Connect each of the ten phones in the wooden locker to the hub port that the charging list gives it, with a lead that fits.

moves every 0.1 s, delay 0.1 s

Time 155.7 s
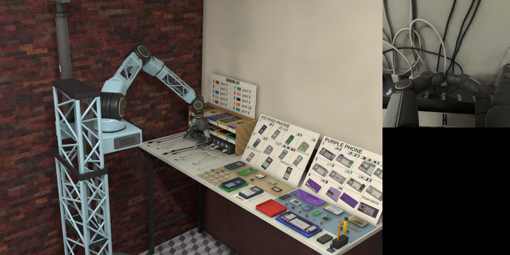C520 R519762892511599513431498572003t500485658i530625657m500512660r470623659e424621860

Rr500502498
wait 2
R500500501
R500499502501500500500
R501499504
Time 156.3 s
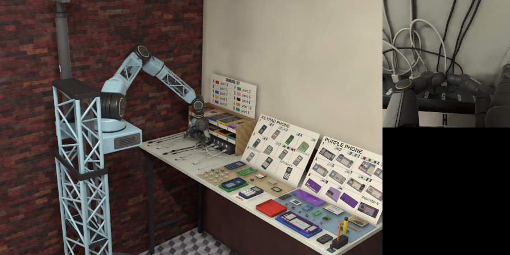C520 R519762892511599513431498572003t500486658i530625657m500512660r470625656e424621860

R502498504
R504499505
R505499506
R506499507
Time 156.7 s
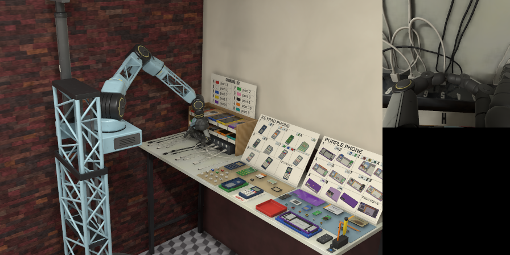C520 R519762893511599513431498572003t500486657i530625657m500512660r470625656e424622860

R506499508t500500501
R507499508
R507500507
R508499508
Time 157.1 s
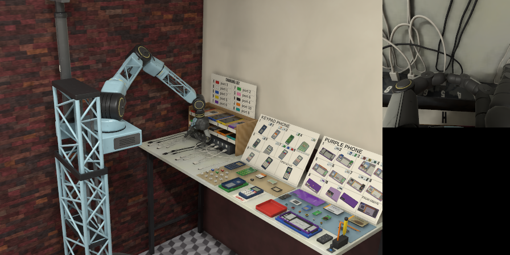C520 R520762894511599513431498573002t500486657i530625657m500512660r470625656e425623860

R500500501500500500500t500499502
R499500501500499500500t500498502
Rt500498502
hold
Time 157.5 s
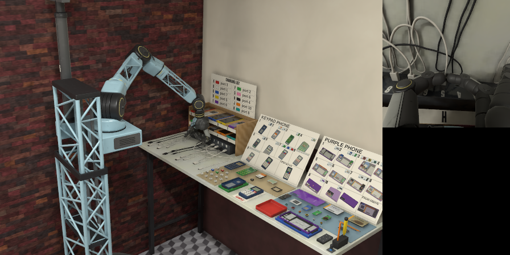C520 R519762894511599513431498573002t500487658i530625657m500512660r470625656e424622860

Rt500498502
hold
R501499502t500497502
hold
R500498501t500495501m500503500
R499495499t500491501m500506500
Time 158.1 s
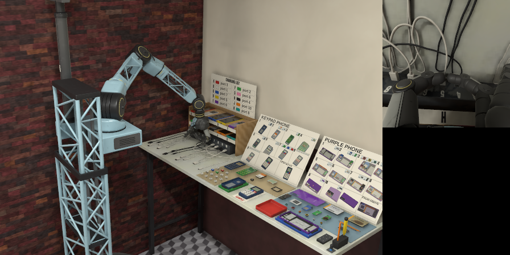C520 R519762894511599513431498572003t500485658i530625657m500512660r470625656e424622860

R495491495500498499500t500487501m500508500
R489488488500496499500t500489500
R484487483499490499500t500497499e494473491
R485489482497477497500t500502499e502469488
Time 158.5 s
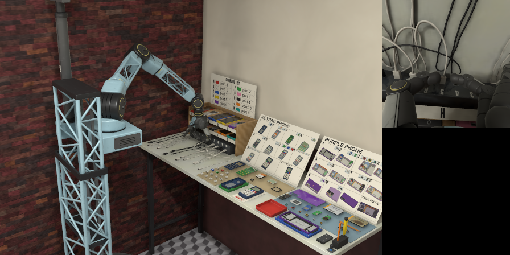C520 R516758891511598514428499570023t500474659i530625657m500520660r470625656e422615858

R488492483496465496500e507471487
R489494484495459495500e507475488
R489495483494457495500
R489495483494457495500
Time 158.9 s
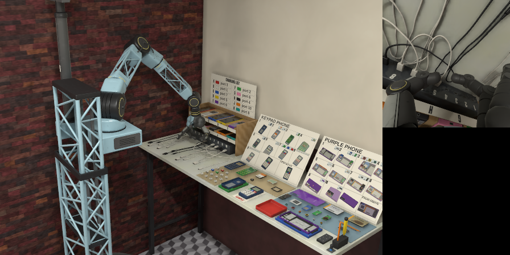C520 R511756884511599513404507529021t500476658i530625657m500521660r470625656e425604853

R489495482494457496500
R489496481494457496500
R489497480494456496500
R489497479494455497500
